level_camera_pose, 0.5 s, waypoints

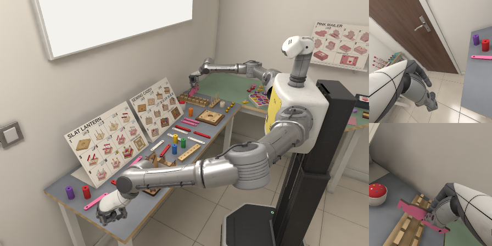R 87 792 1838, 0 100 0, -86 0 51, 0, tips 17 41 134, 18 57 135, 7 48 68, -11 39 68. L -235 747 560, 0 100 0, 96 0 28, 6, tips 17 -34 123, 18 -67 124, 7 -47 80, -11 -43 71. Base. Camera 1720, 1 52 85, 100 -2 0
R522698710500600500414500551000t500500500i500500500m500500500r500500500 L441687390500600500596500528006t500500500i500500500m500500500r500500500 B500500500

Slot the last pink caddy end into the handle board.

R518695692500600500408500539000t504532485i505469483 Li500501500
